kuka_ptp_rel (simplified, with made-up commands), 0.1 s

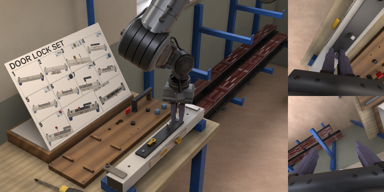R joints 30 -11 -23 78 6 -110 19, 547 -24 1225, 0 0 -100, 0 100 0, 94. L joints -9 46 -45 107 -46 -57 53, 192 231 977, 0 0 -100, 71 70 0, 14. Torso joints 772. Base. Camera -653 919 1719, 71 -47 -52, -55 -83 0

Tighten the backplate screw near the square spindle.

L: PTP_REL {A1 -2.76, A2 -1.88, A3 3.93, A4 0.01, A5 -0.20, A6 -1.15, A7 8.56}
